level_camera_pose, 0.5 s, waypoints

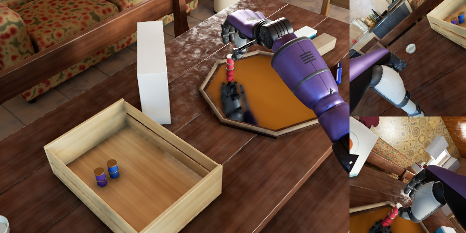R 187 909 1413, -15 90 41, -29 -44 85, 56, tips 27 41 218, 36 123 220, 7 123 219, -22 123 213, -48 128 191. L -377 889 368, 0 100 0, 72 0 -69, 168, tips 26 19 216, 37 -182 218, 7 -183 219, -22 -184 213, -49 -181 180. Camera 1790, -3 67 74, 100 5 0
R547727603485590541471456585056t500500500i500500500m500500500r500500500l500500500 L406722342500600500572500431168t500500500i500500500m500500500r500500500l500500500

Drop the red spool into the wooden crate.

R546743606486588544473453584044t500507500i500492500m500495500r500496500l500495500
